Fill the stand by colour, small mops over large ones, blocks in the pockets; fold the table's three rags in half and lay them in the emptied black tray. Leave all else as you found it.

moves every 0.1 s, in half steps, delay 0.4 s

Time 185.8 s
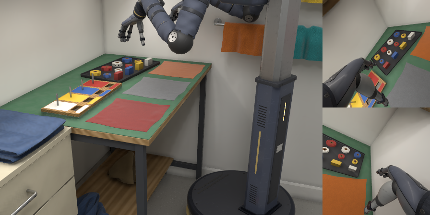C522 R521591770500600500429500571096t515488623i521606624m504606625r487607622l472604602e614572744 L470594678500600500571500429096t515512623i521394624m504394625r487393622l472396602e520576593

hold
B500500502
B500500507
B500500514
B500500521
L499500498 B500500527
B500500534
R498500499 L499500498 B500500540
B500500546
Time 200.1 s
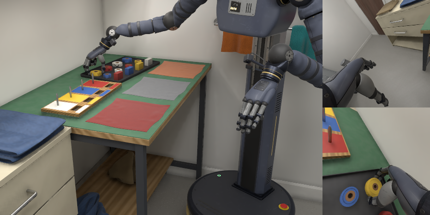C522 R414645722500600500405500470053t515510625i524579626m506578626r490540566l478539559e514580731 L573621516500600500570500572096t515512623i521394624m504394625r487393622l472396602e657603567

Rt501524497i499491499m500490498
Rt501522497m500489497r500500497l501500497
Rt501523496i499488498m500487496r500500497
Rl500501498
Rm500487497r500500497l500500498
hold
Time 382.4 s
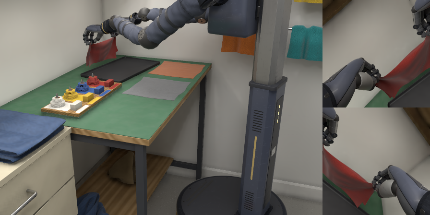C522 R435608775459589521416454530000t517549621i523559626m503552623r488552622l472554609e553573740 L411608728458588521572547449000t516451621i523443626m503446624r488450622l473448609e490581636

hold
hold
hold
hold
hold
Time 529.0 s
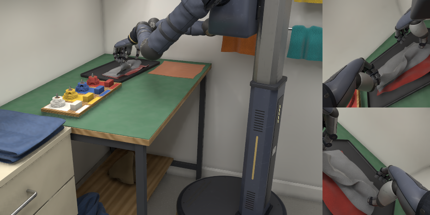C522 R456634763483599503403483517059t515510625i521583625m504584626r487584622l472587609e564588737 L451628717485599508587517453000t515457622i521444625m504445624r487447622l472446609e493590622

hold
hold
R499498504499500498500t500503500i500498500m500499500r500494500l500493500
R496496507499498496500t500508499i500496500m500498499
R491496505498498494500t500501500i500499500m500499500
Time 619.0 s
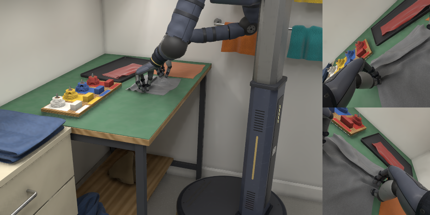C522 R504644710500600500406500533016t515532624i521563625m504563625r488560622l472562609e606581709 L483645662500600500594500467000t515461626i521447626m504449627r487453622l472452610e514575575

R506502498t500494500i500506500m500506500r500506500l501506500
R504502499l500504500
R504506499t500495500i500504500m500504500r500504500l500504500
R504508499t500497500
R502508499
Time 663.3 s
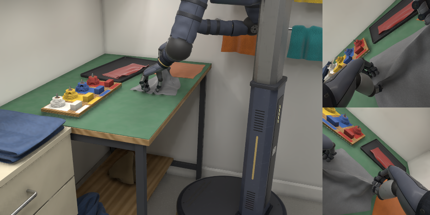C522 R507629706500600500406500533000t516543622i521556624m504554624r488552622l472554609e610581708 L491646661500600500594500467029t515475625i521432626m504432625r487431622l472429609e518577574

R498490499
R499488498
R499488498
R499486498 Lt500498500i500502500m500502500r500502500l500502500
R497486497 Lt500495499m500501500r500506500l500506500
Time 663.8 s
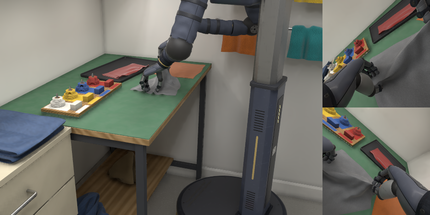C522 R506628705500600500406500533000t516543622i521556624m504554624r488552622l472554609e609581708 L491646661500600500594500467029t515475625i521431626m504431625r487431622l472429609e518577574

R497488497 Lt501489497i499506498m500503499l500506500
R498488499 Lt501484496i499508498m500504499r500504500
R499490498 L499504498r500502500l500502500
R499492498 Li500504499
R501492498 Li500503500m500503500r500502500l500502500
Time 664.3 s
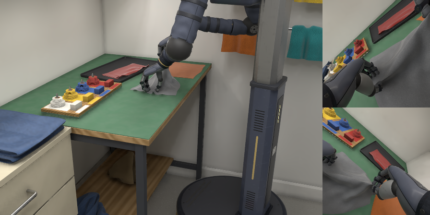C522 R506624704500600500406500533000t516543622i521556624m504554624r488552622l472554609e609581708 L491646661500600500594500467026t515473624i521432626m504432625r487435622l472432609e518577574

R499494498 Lt500498500i500503500m500503500r500502500l500502500
R499496498 Lr500502500l500502500
Lt500497499i500503499m500503499r500502500l500502500
R500498500 Lt500499500m500503500r500503500l500503500
Lt500501501i500501500m500501500
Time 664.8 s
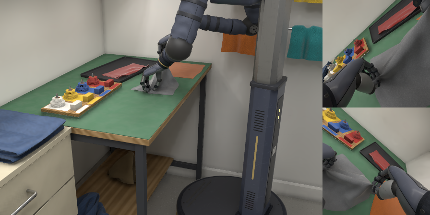C522 R506622704500600500406500533000t516543622i521556624m504554624r488552622l472554609e608581708 L491646661499600500594501467007t516459621i521440624m504436624r487438622l472436609e518577574

Lt499503502
Lt499504502i500500501
Lt499504501r500501500l500501500
Lm500500501
Lr500501500
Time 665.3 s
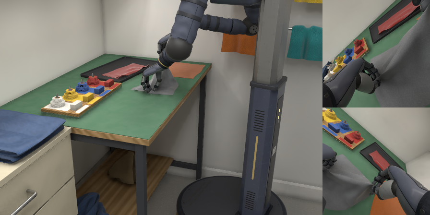C522 R506621704500600500406500533000t516543622i522556624m504554624r488552622l472554609e608581708 L491646661500600500594500467006t516460622i521440624m504438624r488442622l472440609e518577574

hold
Lt500501500i500499500
Lt500502501
L500500500
L500498500
L500494500t500502500i500498500m500499500r500498500l500498500
L500490500t500506500i500494500m500496500r500492500l500492500
R500498500 L500488500t500507500i500493500m500494500r500491500l501492500
R499496498 L498490501t500506500r500491500l500491500
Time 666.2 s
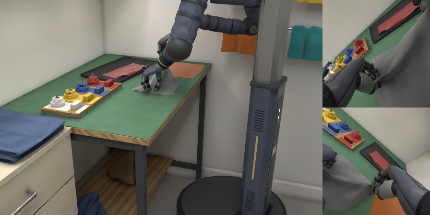C522 R506621704500600500406500533000t516543622i521556624m504554624r488552622l472554609e608581708 L491646661500600500594500467011t515466624i521440625m504438625r488443622l472441609e518577574

R499496498 L498494501t500506500i500495500m500495500r500493500l500493500
R499496498 L501496502t500506500i500495500m500495500r500494500l500493500
R499494498 L502496506t500506500i500495500m500495500r500495500l500495500
R499494498 L502498508t500505500i500495500m500495500r500495500l500495500
R499494498 L503500510t500504500i500496500m500496500r500495500l500496500
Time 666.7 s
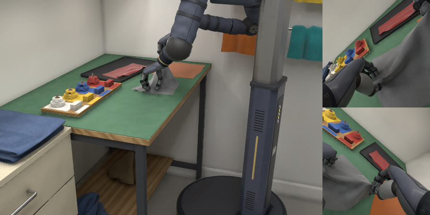C522 R506621704500600500406500533000t516543622i521556624m504554624r488552622l472554609e608582708 L491644661500600500594500467026t515473624i521433625m504433625r488433622l472431609e517576574

L505500511t500504500i500496500m500496500r500496500l500496500
R499496498 L505500511
L503502512m500499500e497500511
R499498498 L503504512e496500514
R500498500 L503504512
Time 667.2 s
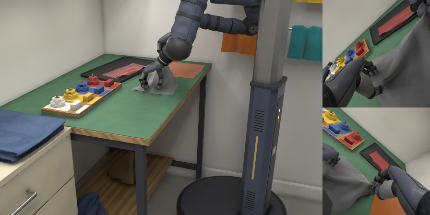C522 R506619703500600500406500533000t516543622i521556624m504554624r488552622l472554609e608582707 L491643663500600500594500467040t515480624i521426625m504425625r487425622l472423609e518577575

L505502509
L504500507
R500500500 L501502504
L501502502
hold
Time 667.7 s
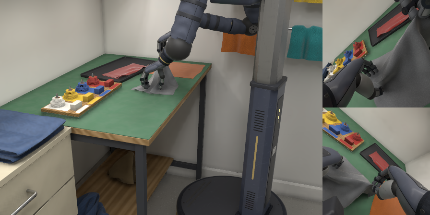C522 R505619703500600500406500533000t516543622i521556624m504554624r488552622l472554609e608581707 L492644666500600500594500467045t515483624i521423625m504423625r487423622l472421610e518577578

hold
L500504500
L500506500
L502508499
L502508499
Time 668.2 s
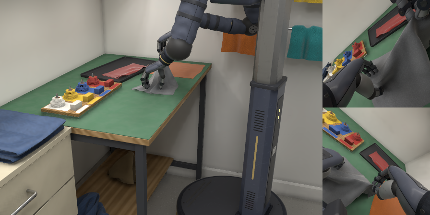C522 R505619703500600500406500533000t516543622i521556624m504554624r488552622l472554609e608581707 L493644667500600500594500467045t515483624i521423625m504423625r487423622l472421610e518578579

L500506500
L500504500
hold
R502498499 Lt500498500i500502500m500501500r500502500l500502500
Lt500495500i500501500r500505500l500505500
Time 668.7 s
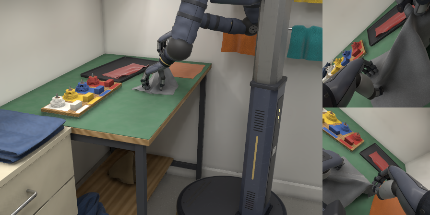C522 R505619703500600500406500533000t516543622i521556624m504554624r488552622l472554609e608581707 L493646667500600500594500467045t515483624i521423625m504423625r487423622l472421610e519578579

R502498499 L502502499t501489499i500504500m500502500
R502496499 L504502499t501485498i500506500m500504500
R502496499 L503502497t501487498i500506500m500505500r500502500l500503500
R502498499 L503502497t501491498i500506499m500505499r500504500l500504500
R504498499 L503502497t500494499i500506499m500505499r500505500l500505500
L504502499t500495499i500506499m500505499r500505500l501504500
